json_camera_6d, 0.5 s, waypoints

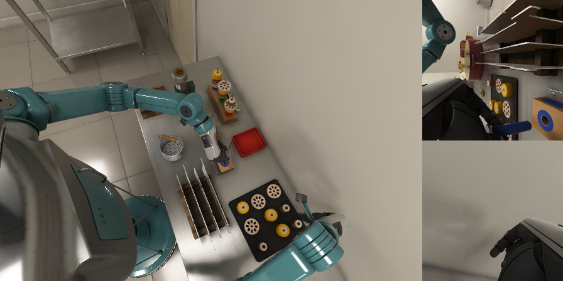R 301 219 604, -5 15 99, 100 0 5, 37, tips 15 11 124, 15 82 125, 6 44 74. L 54 52 741, 63 30 72, -5 -91 41, 3, tips 15 -34 124, 16 -57 126, 6 -45 63. Base. Camera 822, 5 -41 -91
{"right": {"position": [0.301, 0.219, 0.604], "rotation": [-0.008, -0.989, 0.146, 0.999, 0.000, 0.053], "gripper": 0.037, "thumb": [0.015, 0.011, 0.124], "index": [0.015, 0.082, 0.125], "middle": [0.006, 0.044, 0.074]}, "left": {"position": [0.054, 0.052, 0.741], "rotation": [-0.778, 0.294, 0.555, -0.049, -0.909, 0.414], "gripper": 0.003, "thumb": [0.015, -0.034, 0.124], "index": [0.016, -0.057, 0.126], "middle": [0.006, -0.045, 0.063]}, "base": [0.000, 0.000, 0.000]}

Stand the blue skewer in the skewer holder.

{"right": {"position": [0.301, 0.219, 0.604], "rotation": [-0.008, -0.989, 0.147, 0.999, 0.000, 0.053], "gripper": 0.037, "thumb": [0.015, 0.011, 0.124], "index": [0.015, 0.082, 0.125], "middle": [0.006, 0.044, 0.074]}, "left": {"position": [0.053, 0.070, 0.778], "rotation": [-0.783, 0.294, 0.548, -0.050, -0.908, 0.417], "gripper": 0.000, "thumb": [0.016, -0.043, 0.122], "index": [0.018, -0.047, 0.122], "middle": [0.006, -0.045, 0.063]}, "base": [0.000, 0.000, 0.000]}
